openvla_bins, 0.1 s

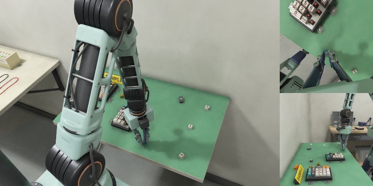R 12 190 978, 11 72 69, 89 -38 26, 15. Base. Camera 847, -10 -72 -69

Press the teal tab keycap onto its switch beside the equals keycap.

124 118 131 133 155 155 23 128 128 128
